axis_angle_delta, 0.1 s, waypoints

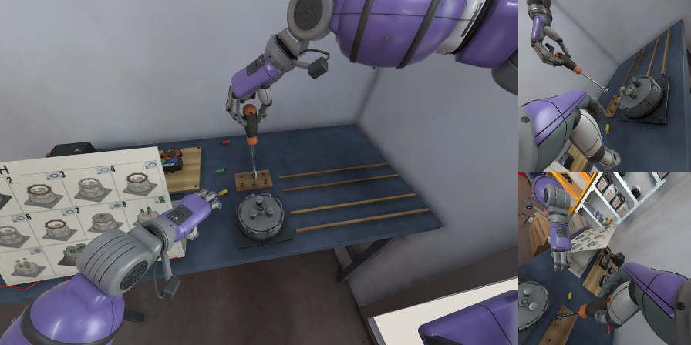R 526 -102 291, 22 -5 -97, 16 99 -1, 23, tips 15 28 124, 23 64 125, 7 69 126, -10 43 55. L 401 51 99, 38 -10 -92, -61 72 -33, 70, tips 15 -4 125, 21 -89 125, 4 -89 125, -12 -90 122. Base. Camera 132 -20 539, 65 -17 -74, -25 -97 0

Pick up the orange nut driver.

right position: -1.0 0.3 0.1; rotation: 0.02 0.03 1.00 9.5; gripper: 0.9; thumb: 0.1 2.5 -0.9; index: 0.0 -0.7 -0.2; middle: -0.1 -1.7 -0.7; ring: 0.0 -0.1 0.1
left position: 0.5 -0.1 -0.2; rotation: 0.83 -0.55 -0.02 2.9; gripper: 7.0; thumb: 0.0 -0.1 0.0; index: 0.0 0.0 0.0; middle: 0.0 -0.1 0.0; ring: 0.0 0.0 0.0
base: 0.0 0.0 0.0
